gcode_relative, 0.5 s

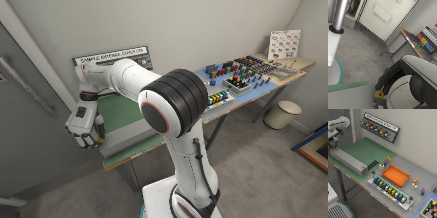R 389 321 116, -1 1 -100, -85 53 1, 17, tips 21 45 177, 34 83 178, 9 82 178, -14 61 79, -31 59 72. Base. Camera 18 132 611, 67 -23 -71, -32 -95 0

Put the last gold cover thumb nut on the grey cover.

G91 G1 X-0.2 Y0.5 Z-7.9 A0.0 B0.0 C0.0 S1.9
